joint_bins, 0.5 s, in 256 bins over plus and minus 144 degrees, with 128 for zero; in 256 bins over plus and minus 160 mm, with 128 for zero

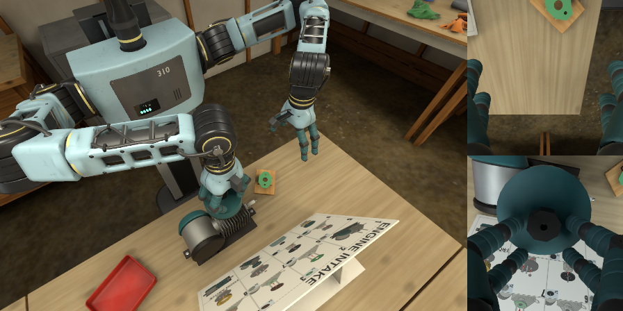R joints 112 12 -100 84 112 -87 -31, 463 9 232, 0 0 -100, -18 98 0, 38, tips 19 -27 131, 19 27 132, -19 26 131, -19 -26 131. L joints 131 64 -122 118 107 -88 48, 410 265 215, -1 0 -100, -100 1 1, 112, tips 19 66 131, 19 -66 131, -19 -66 131, -19 66 131. Torso joints 653. Base. Camera 706 -87 723, -54 28 -79, 54 84 -7

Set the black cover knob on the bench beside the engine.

134 130 122 133 133 132 181 86 128 128 128 128 128 128 128 128 128 128 128 128 128 128 128 128 128 128 128 255 128 128 128 128 128 128 128 128 128 128 128 128 128 128 128 128
